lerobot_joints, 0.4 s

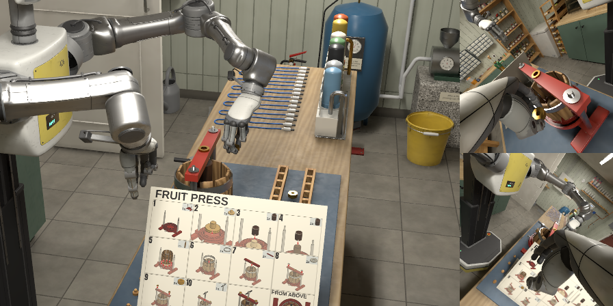R joints 105 100 -95 109 145 -77 -71, 478 -401 369, 0 0 -100, -9 100 0, 36, tips 14 25 134, 25 76 136, 7 77 136, -11 43 71. L joints 86 53 -76 99 124 -61 -52, 608 80 250, 1 0 -100, 28 96 1, 20, tips 16 -34 133, 25 -71 135, 7 -68 135, -11 -47 60. Torso joints 833. Base. Camera 898 -1660 1110, -15 88 -45, 98 18 2
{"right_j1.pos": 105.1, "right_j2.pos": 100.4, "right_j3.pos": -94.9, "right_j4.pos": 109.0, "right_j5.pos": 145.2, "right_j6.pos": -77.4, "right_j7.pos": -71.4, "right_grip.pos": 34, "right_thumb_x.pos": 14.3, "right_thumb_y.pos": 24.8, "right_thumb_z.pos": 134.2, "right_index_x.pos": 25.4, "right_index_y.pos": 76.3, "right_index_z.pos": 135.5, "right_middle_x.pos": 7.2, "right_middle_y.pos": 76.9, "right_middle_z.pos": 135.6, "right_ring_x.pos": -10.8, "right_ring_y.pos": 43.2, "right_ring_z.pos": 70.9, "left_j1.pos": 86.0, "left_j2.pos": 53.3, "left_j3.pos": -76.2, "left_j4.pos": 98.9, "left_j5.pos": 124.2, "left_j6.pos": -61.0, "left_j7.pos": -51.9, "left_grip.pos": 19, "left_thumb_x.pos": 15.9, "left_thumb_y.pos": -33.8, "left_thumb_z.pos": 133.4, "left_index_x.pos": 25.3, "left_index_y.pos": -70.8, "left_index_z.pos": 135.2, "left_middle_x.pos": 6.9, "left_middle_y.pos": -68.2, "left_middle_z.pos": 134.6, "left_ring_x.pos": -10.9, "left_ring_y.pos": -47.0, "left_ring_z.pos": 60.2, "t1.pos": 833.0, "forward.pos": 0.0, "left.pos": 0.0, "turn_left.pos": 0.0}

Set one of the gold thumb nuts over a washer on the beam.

{"right_j1.pos": 105.1, "right_j2.pos": 100.4, "right_j3.pos": -94.9, "right_j4.pos": 109.1, "right_j5.pos": 145.3, "right_j6.pos": -77.4, "right_j7.pos": -71.4, "right_grip.pos": 34, "right_thumb_x.pos": 14.5, "right_thumb_y.pos": 24.7, "right_thumb_z.pos": 134.2, "right_index_x.pos": 25.4, "right_index_y.pos": 76.2, "right_index_z.pos": 135.6, "right_middle_x.pos": 7.1, "right_middle_y.pos": 77.0, "right_middle_z.pos": 135.5, "right_ring_x.pos": -10.8, "right_ring_y.pos": 43.1, "right_ring_z.pos": 70.4, "left_j1.pos": 92.4, "left_j2.pos": 37.5, "left_j3.pos": -70.7, "left_j4.pos": 86.4, "left_j5.pos": 131.5, "left_j6.pos": -79.2, "left_j7.pos": -67.6, "left_grip.pos": 4, "left_thumb_x.pos": 16.8, "left_thumb_y.pos": -56.7, "left_thumb_z.pos": 125.4, "left_index_x.pos": 23.4, "left_index_y.pos": -57.8, "left_index_z.pos": 131.1, "left_middle_x.pos": 6.0, "left_middle_y.pos": -59.2, "left_middle_z.pos": 130.6, "left_ring_x.pos": -10.9, "left_ring_y.pos": -47.1, "left_ring_z.pos": 60.2, "t1.pos": 832.7, "forward.pos": 0.0, "left.pos": 0.0, "turn_left.pos": 0.0}
